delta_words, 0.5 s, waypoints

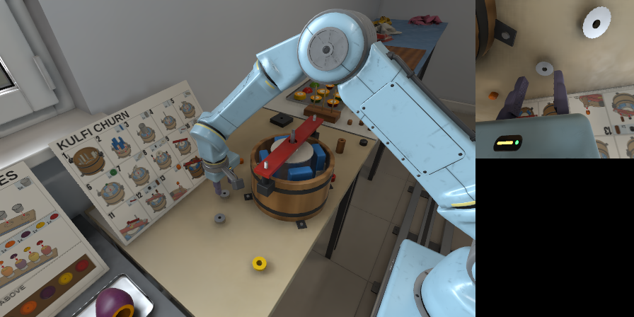R -83 519 519, 0 100 -1, -62 -1 -79, 45. Base. Camera 564, -4 62 78, 100 6 0

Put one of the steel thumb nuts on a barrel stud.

R right 2 down 30 away 2 tipaway 0 B500499500
